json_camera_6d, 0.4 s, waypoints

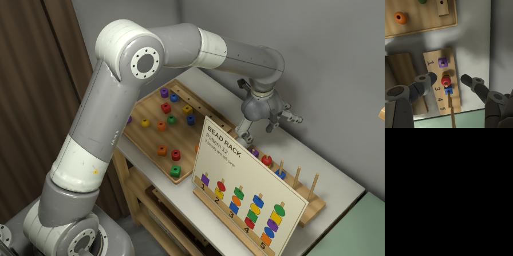R 202 13 1231, 9 62 78, 87 -43 24, 49, tips 0 -37 176, 30 124 157, 0 35 178, -30 122 159. Base. Camera 1116, -5 -64 -77
{"arm": {"position": [0.202, 0.013, 1.231], "rotation": [-0.484, -0.659, 0.576, 0.870, -0.433, 0.236], "gripper": 0.049, "thumb": [0.000, -0.037, 0.176], "index": [0.030, 0.124, 0.157], "middle": [0.000, 0.035, 0.178], "ring": [-0.030, 0.122, 0.159]}, "base": [0.000, 0.000, 0.000]}

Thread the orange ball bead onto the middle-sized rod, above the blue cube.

{"arm": {"position": [0.073, -0.026, 1.257], "rotation": [-0.209, -0.749, 0.629, 0.974, -0.220, 0.062], "gripper": 0.049, "thumb": [0.000, -0.037, 0.175], "index": [0.030, 0.124, 0.157], "middle": [0.000, 0.035, 0.178], "ring": [-0.030, 0.125, 0.156]}, "base": [0.000, 0.000, 0.000]}
